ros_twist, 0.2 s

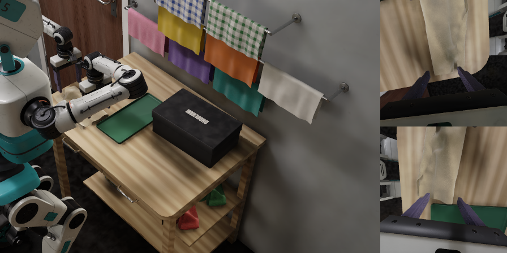R 376 -70 47, 0 0 -100, 100 -6 0, 89. L 387 143 46, 0 0 -100, -100 6 0, 90. Base. Camera -542 -1353 1480, 55 46 -70, 69 -72 7

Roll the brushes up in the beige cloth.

right_twist: {linear: {x: -0.003, y: -0.005, z: -0.078}, angular: {x: 0.00, y: 0.00, z: 0.00}}
right_gripper: {position: 0.089}
left_twist: {linear: {x: 0.004, y: 0.001, z: -0.079}, angular: {x: 0.00, y: 0.00, z: 0.00}}
left_gripper: {position: 0.090}
cmd_vel: {linear: {x: 0.000, y: 0.000}, angular: {z: 0.00}}
